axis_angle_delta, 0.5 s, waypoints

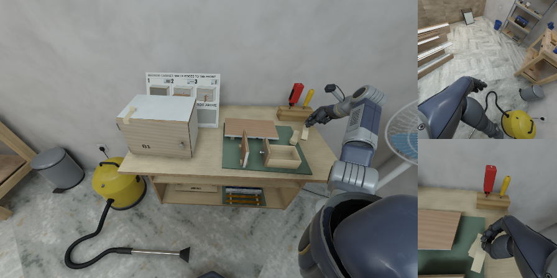R 501 -667 143, 18 40 -90, 70 -69 -16, 0, tips 16 43 124, 24 53 125, 7 54 125, -10 43 56, -22 42 51. L 328 434 289, 78 5 -62, 37 -84 39, 96, tips 15 12 123, 21 -106 124, 4 -106 125, -13 -107 122, -28 -104 102. Base. Head -20 43. Camera 110 -29 597, 69 -25 -68, -34 -94 0

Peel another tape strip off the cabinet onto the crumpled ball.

right position: 0.3 -1.2 -0.3; rotation: -0.74 -0.02 -0.67 0.6; thumb: 0.2 1.0 -0.3; index: -0.2 -0.6 -0.2; middle: -0.1 -0.5 -0.2; ring: 0.0 0.0 0.0; little: 0.0 0.0 0.0
left position: 0.0 0.0 0.0
base: 0.0 0.0 0.0
